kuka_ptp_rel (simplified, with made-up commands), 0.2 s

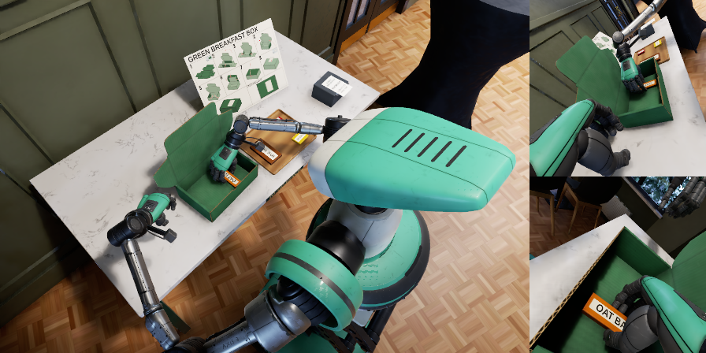R joints 52 26 -52 74 81 -70 -60, 520 -57 798, 0 2 -100, 3 100 2, 33, tips 15 19 125, 21 67 125, 4 67 126, -12 66 122, -28 63 109. L joints 43 59 -34 99 98 -65 -45, 504 219 941, 7 -15 -99, -40 90 -17, 30, tips 15 -25 124, 21 -70 125, 4 -69 125, -13 -70 121, -28 -72 109. Torso joints 264. Base. Camera 28 409 1864, 30 -44 -85, -80 -60 3

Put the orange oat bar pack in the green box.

R: GRIP(42.5)
R: SET_thumb({thumb_x 0.0, thumb_y -4.7, thumb_z -0.2})
R: SET_index({index_x 0.0, index_y 6.1, index_z -0.1})
R: SET_middle({middle_x 0.0, middle_y 6.8, middle_z 0.1})
R: SET_ring({ring_x 0.0, ring_y 6.9, ring_z 0.1})
R: SET_little({little_x -0.1, little_y 5.7, little_z 0.0})
L: GRIP(29.5)
